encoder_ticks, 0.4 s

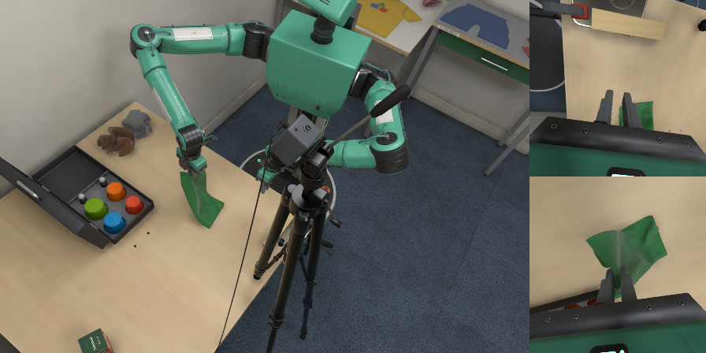R joints 102 47 -118 108 -88 70 -103, 552 -242 171, -1 0 -100, 30 95 -1, 10. L joints 107 18 -121 117 -98 58 0, 477 20 170, 16 -6 -99, 97 -16 17, 16. Torso joints 619. Base. Camera 1292 260 1418, -56 -17 -81, -43 90 11
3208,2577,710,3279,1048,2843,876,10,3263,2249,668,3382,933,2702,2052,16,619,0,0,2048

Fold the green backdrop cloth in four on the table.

3280,2613,726,3300,1088,2890,1003,5,3262,2248,667,3381,931,2702,2053,16,621,0,0,2048
